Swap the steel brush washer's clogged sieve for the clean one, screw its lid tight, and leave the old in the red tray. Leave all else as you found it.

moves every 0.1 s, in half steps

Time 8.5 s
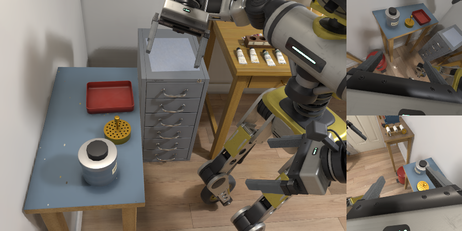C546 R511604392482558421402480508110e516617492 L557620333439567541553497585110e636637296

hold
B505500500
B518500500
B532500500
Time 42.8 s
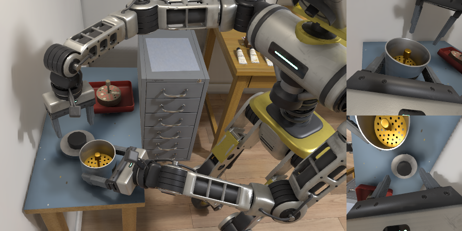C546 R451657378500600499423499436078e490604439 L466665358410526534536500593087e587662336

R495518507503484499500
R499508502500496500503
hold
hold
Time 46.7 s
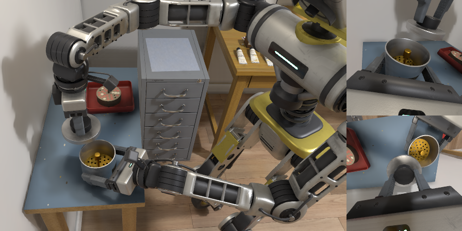C546 R457644371500600500524500403050e490596434 L466665358410526535536500593087e587662336

R554498440502414501500
R554510440500420500500
R540518457500442500500
R519522479500468500500
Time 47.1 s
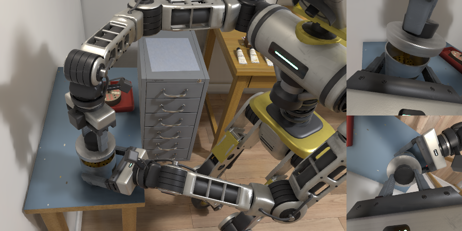C546 R469644358500600500575500434050e492597426 L466665358410526535536500593087e587662336

R506516492500486500500
R501508498
hold
hold
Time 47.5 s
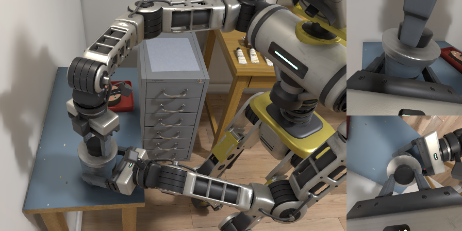C546 R470647357500600500581500442050e492598425 L466665358410526535536500593087e587662336

hold
R497506501
R494514501
R497516501
R500514500500504500500
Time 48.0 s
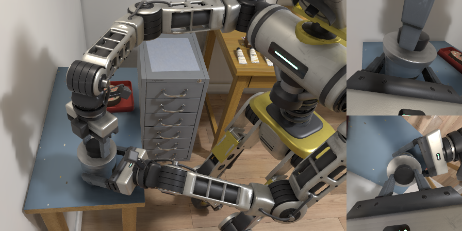C546 R469649357500600500581500442050e492599425 L466665358410526535536500593087e587662336

R500508500500520500500
R500504500500544500500
R500504500500574500500
R500504500500598500500
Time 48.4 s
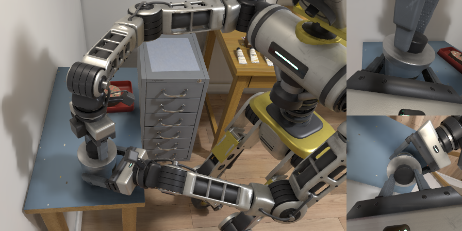C546 R469650357500600500560500420050e492599425 L466665358410526535536500593087e587661336

R500504500500608500500
R500504500500610500500
R500504500500612500500
R500504500500612500500
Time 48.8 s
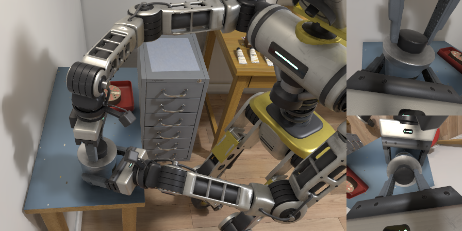C546 R469650357500600500495500400050e492600425 L466665358410526535536500593087e587661335

R500504500500610500500
R500504500500610500500
R500504500500612500500
R498504499500612500500
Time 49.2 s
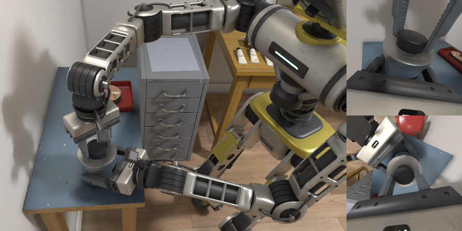C546 R469650357500600500418500443050e492601425 L466665358410526535536500593087e587661335

R498504499500612500500
R498504499500612500500
R498506499499612502500
R498506499499610502500
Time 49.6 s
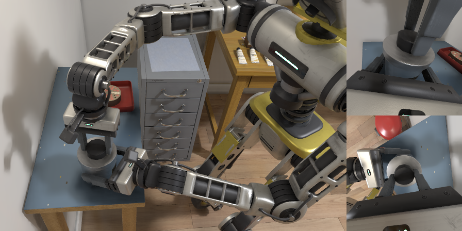C546 R470651357500600500402500520050e492602425 L466665358410526535536500593087e587661336

R498506499500610500500
R498506499500612500500
R498506499500612500500
R498506499500612500500
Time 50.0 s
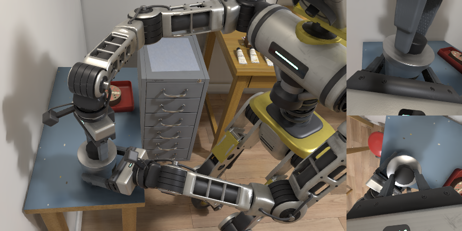C546 R470651357500600500438500578050e492603425 L466665358410526535536500593087e587661336

R497506498500612500500
R497506501500612500500
R497506501500612500500
R497506501500612500500
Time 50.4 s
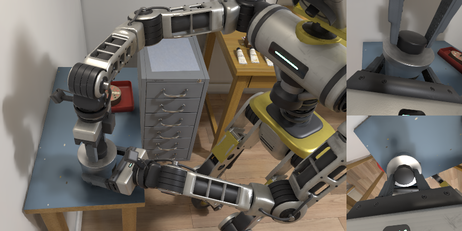C546 R470651357500600500524500597050e493604425 L466665358410526535536500593087e587661336

R497506501500612500500
R497506501500610500500
R497506501500610500500e503516499
R497506501500608500500
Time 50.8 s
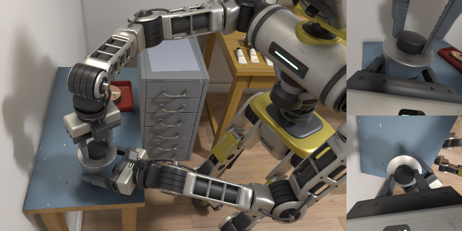C546 R470651357500600500586500550050e493605425 L466665358410526535536500593087e587662336

R497506501500586500500
R499506502500560500500
R499504502500534500500
R499506502500516500516
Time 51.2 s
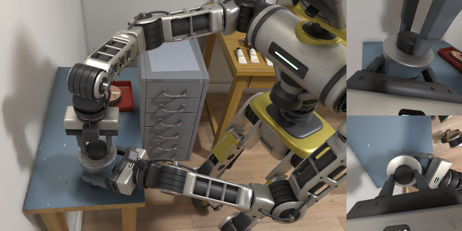C546 R470651357500600500600500508050e493606424 L466665358410526535536500593087e587662336

hold
hold
hold
R500498500500496500500
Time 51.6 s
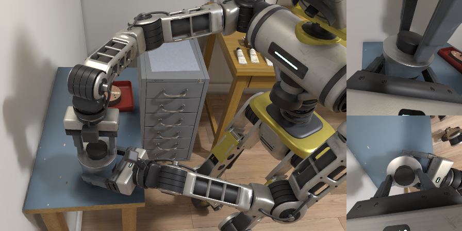C546 R469652357500600500600500504066e493607425 L466665358410526535536500593087e587662336

R500498500500480500500
R500500500500458500500
R500500500500428500500
R500500500500406500500
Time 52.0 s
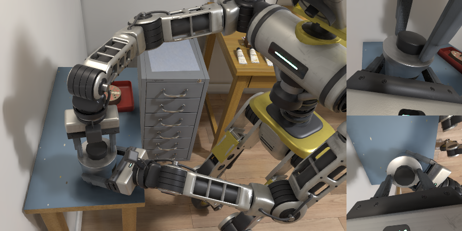C546 R469652357500600500594500534066e493606425 L466665358410526535536500593087e587662336

R500500500500396500500
R500500500500392500500
R500500500500392500500
R500500500500392500500
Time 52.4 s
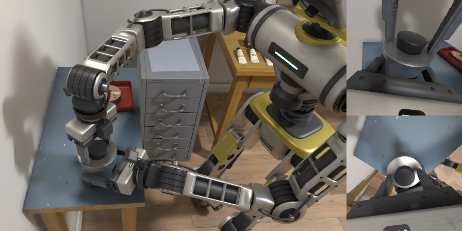C546 R469652357500600500543500590066e493605425 L466665358410526535536500593087e587662336

R500500500499392502500
R500500500499392502500
R500500500500394500500
R500500500500394500500
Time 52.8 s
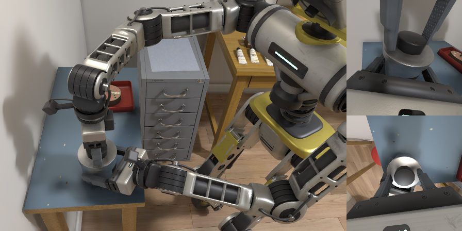C546 R469652357500600500476500597066e493603425 L466665358410526535536500593087e587662336

R500500500500392500500
R500498500500392500500
R500498500500392500500
R500500500500392500500
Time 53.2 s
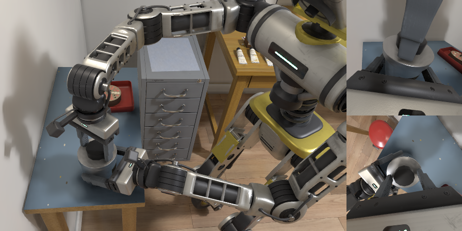C546 R469652357500600500414500551066e492602425 L466665358410526535536500593087e587662336

R499502502500392500500
R500500500500394500500
R500500500500394500500
R500500500500392500500
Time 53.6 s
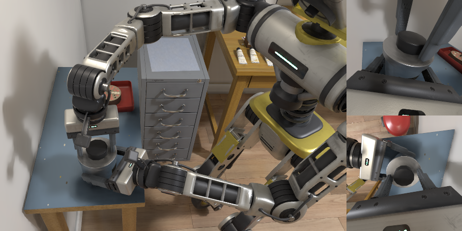C546 R469652357500600500406500466066e492601425 L466665358410526535536500593087e587662336

R500500500500392500500
R500500500500392500500
R500500500500392500500
R500500500500396500500
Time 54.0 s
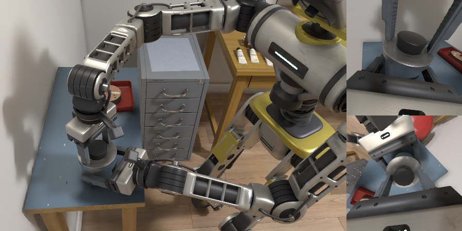C546 R469652357500600500450500414066e492601425 L466665358410526535536500593087e587662336

R500500500500418500500
R500500500500444500500
R500500500500470500500
R500500500500488500500
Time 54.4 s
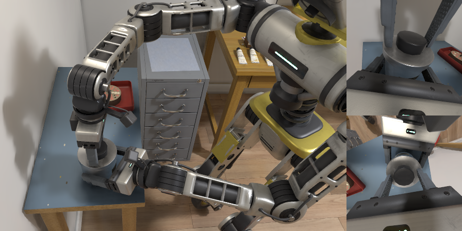C546 R469652357500600500502500400066e492600425 L466665358410526535536500593087e587662336

hold
hold
R502496501500496500500
R501494503500492500460
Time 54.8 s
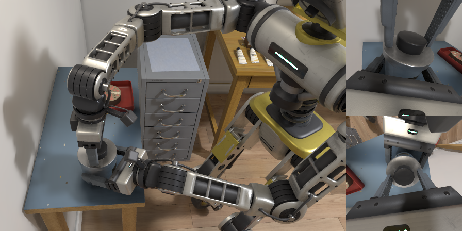C546 R469652357500600500505500400066e492600426 L466665358410526535536500593087e587662336

R499496502500492500460
R500498500500496500460
R500498500500500500490
R500498500500504500490
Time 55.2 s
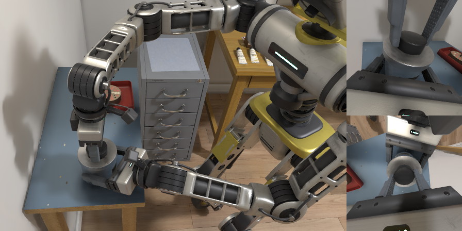C546 R469651357500600500508500400050e492600426 L466665358410526535536500593087e587662336

R500498500500522500490
R500498500500546500500
R500498500500576500500
R500500500500600500500
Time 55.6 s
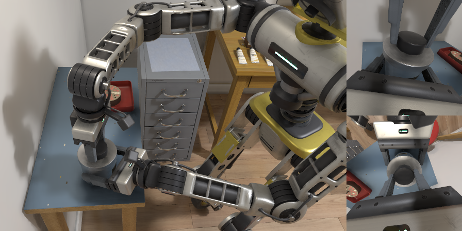C546 R469651357500600500476500403050e492600426 L466665358410526535536500593087e587662335

R500500500500610500500
R500500500500612500500
R500500500500614500500
R500500500500614500500
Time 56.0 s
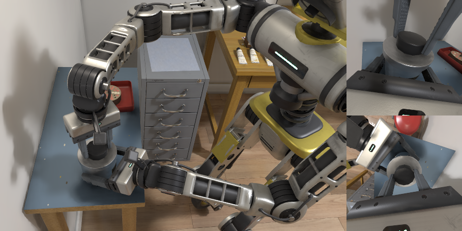C546 R469651357500600500418500442050e492601426 L466665358410526535536500593087e587662335

R500500500500612500500
R500500500500612500500
R498500499500614500500
R498500499500614500500
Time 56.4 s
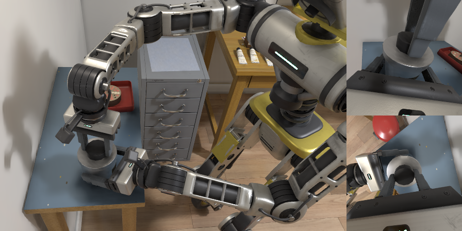C546 R469651357500600500402500521050e492601425 L466665358410526535536500593087e587662336

R498500499499612502500e502514501
R500500500499612502500
R499500502500614500500
R497500501500614500500
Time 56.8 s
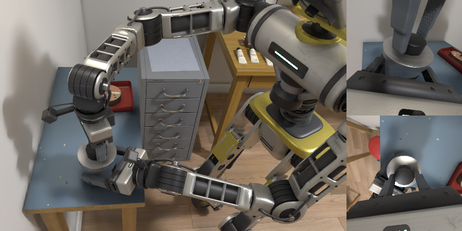C546 R470652357500600500459500591050e493604425 L466665358410526535536500593087e587661336

R499500502500612500500
R499500502500612500500
R499500502500614500500
R499500502500610500500
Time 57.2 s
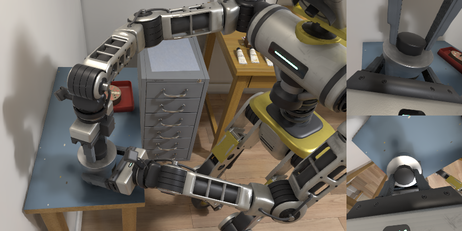C546 R470652357500600500538500592050e493605425 L466665359410526535536500593087e587661335

R497500501500588500500
R497500501500564500500
R500500500500540500500
hold
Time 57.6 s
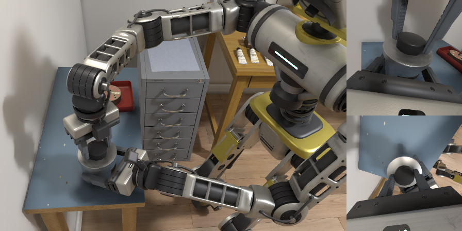C546 R469652358500600500575500566050e493605425 L466665359411526537538500592086e587661334

R501500498500510500500
hold
hold
R500500500500508500526 L498500499500494500523
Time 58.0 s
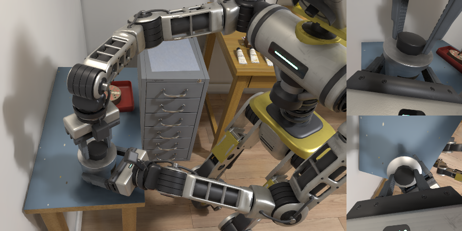C546 R469652357500600500576500565050e493605425 L466665359411526537538500592087e587661334

hold
hold
hold
R501498498 L501500498
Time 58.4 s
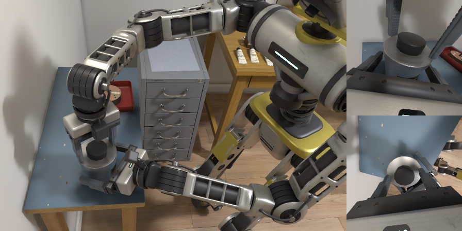C546 R469652357500600500578500562076e493606425 L466665358410526535536500593110e587661335

R501486498500500500500 L515496493500498500500
R500470500499500502508 L534490487
R503444502494500505500 L556484478
R507424507489500512514 L574478471
